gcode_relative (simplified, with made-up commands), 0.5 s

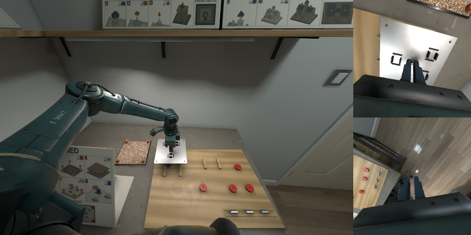R 286 -467 281, 0 -1 -100, -50 -86 1, 12. L 503 197 83, 0 0 -100, 94 33 0, 7. Base. Camera 113 29 589, 77 27 -58, 33 -94 0

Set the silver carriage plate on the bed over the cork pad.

T2 G91 G1 X-15.3 Y114.7 Z-8.9 A0.0 B0.0 C0.0 S0.0
